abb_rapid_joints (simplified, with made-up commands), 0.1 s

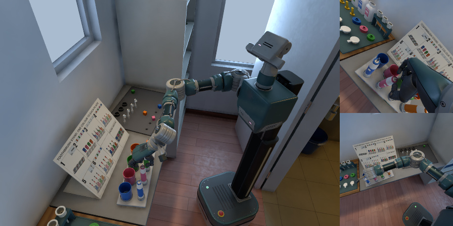R joints 85 12 -86 78 48 -84 79, 657 54 147, 0 0 -100, 98 -21 0, 18, tips 17 24 107, 17 69 108, 6 44 73, -10 40 64, -21 39 58. Torso joints 714. Base. Camera 749 643 1002, -26 -70 -66, -94 33 2
MoveAbsJ [85.1,12.4,-86.3,78.0,48.2,-83.8,79.0], v10, fine, tool0;
g_MoveTo 17.5;
Set_thumb [16.8,24.1,107.0];
Set_index [16.8,69.5,108.1];
Set_middle [6.0,43.8,72.7];
Set_ring [-9.8,40.1,64.1];
Set_little [-21.2,38.9,58.4];
Set_torso [714.0];
Set_base [0.0,0.0,0.0];

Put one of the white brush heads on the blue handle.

MoveAbsJ [86.3,13.2,-85.2,78.7,49.2,-85.0,78.0], v100, fine, tool0;
g_MoveTo 34.5;
Set_thumb [13.8,11.1,114.0];
Set_index [14.8,83.5,116.1];
Set_middle [5.8,44.0,73.2];
Set_ring [-9.8,40.4,65.7];
Set_little [-20.9,39.1,58.7];
Set_base [0.0,0.3,0.0];
